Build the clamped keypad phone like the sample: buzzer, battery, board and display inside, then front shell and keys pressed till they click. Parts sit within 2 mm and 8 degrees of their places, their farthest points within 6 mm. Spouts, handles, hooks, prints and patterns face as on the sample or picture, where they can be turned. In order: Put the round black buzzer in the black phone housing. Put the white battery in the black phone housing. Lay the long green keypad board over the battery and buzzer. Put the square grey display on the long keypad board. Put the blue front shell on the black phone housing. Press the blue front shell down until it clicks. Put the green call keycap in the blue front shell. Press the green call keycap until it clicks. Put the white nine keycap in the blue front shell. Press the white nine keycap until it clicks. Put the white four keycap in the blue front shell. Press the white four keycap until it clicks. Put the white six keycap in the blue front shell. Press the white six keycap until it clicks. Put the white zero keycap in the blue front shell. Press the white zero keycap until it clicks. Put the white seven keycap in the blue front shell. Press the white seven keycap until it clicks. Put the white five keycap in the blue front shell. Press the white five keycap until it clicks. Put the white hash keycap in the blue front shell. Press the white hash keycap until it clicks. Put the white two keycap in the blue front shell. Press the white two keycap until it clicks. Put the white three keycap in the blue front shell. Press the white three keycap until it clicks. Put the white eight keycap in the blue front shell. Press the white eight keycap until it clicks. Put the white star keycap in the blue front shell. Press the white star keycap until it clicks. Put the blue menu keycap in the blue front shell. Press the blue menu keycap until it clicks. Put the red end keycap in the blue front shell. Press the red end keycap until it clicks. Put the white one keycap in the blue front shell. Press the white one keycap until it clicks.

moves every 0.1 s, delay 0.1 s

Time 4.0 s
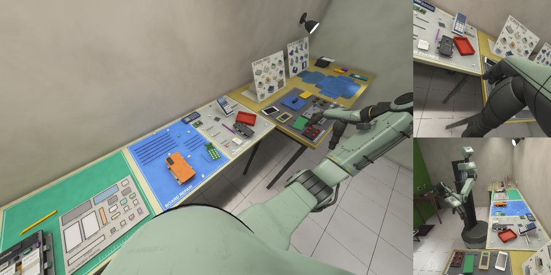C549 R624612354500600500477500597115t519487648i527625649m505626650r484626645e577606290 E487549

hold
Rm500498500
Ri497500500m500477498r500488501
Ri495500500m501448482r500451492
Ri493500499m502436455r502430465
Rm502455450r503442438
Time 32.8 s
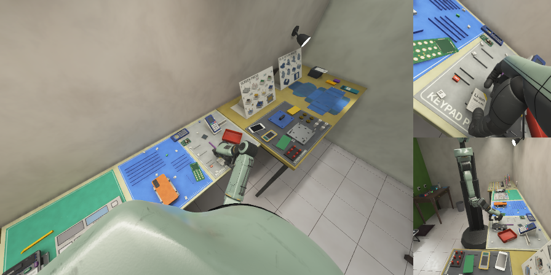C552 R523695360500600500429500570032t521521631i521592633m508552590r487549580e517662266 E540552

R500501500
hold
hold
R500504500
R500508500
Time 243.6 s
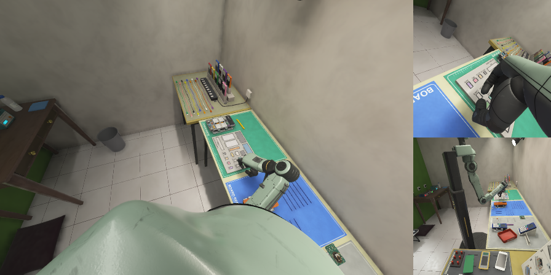C552 R552681336494599509440489579004t523540629i524573631m508553590r487548580e523663256 E540552

B489500493
B480501486
R499499498 B471501479
R500499498 B463501475
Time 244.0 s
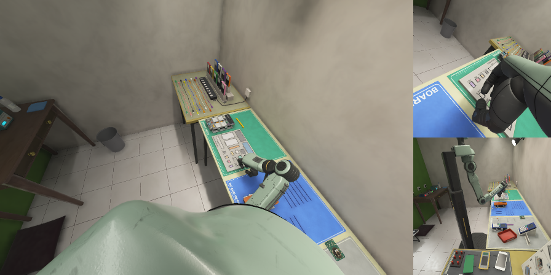C552 R552681336493599509440489579004t523540629i524573631m508553590r487548580e521663254 E540552

B456501472
R500499499500501500500 B450502467
B445502463
B442502462
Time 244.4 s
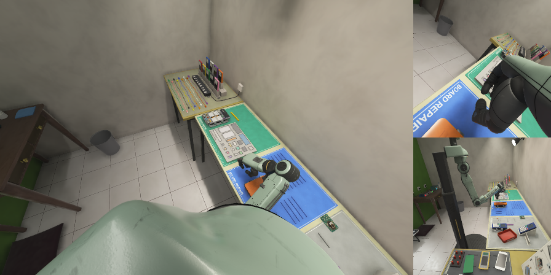C552 R553681336493599509440489580004t523540629i524573631m508553590r487548580e521663253 E540552

B441502461
B440503459
B441503460
B443502464
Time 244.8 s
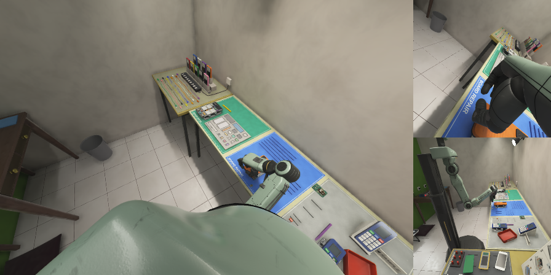C552 R553681336493599509441489580004t523540629i524573631m508553590r487548580e521663253 E540552

B447502467
B453502468
B459502472
R501501502 B466501478
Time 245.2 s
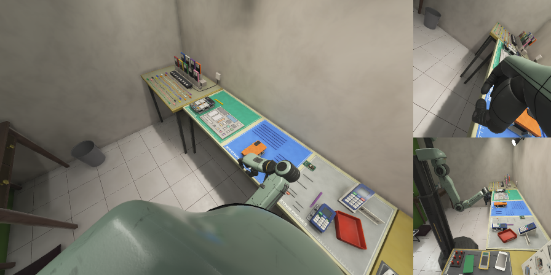C552 R553681337493599509441489580004t523540629i524573631m508553590r487548580e522663255 E540552

B474501484
R499501501 B483501489
B492501495
R501501502
